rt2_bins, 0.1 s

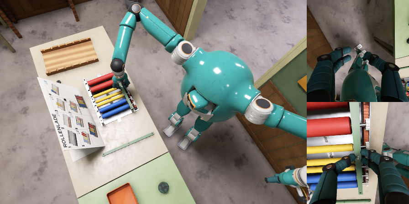R 328 -435 68, -2 -1 -100, -94 35 2, 11, tips 0 -14 145, 12 14 147, -12 14 146. L 255 448 310, 1 0 -100, 76 -65 1, 32, tips 0 25 145, 12 -24 147, -12 -24 147. Base. Camera 665 63 1147, -34 -24 -91, -69 73 7

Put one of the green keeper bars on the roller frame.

0 128 128 128 128 128 128 255 128 122 130 128 134 130 128 133 130 128 128 128 128 128 128 191 128 128 128 128 128 128 128 128 128 128 128 128
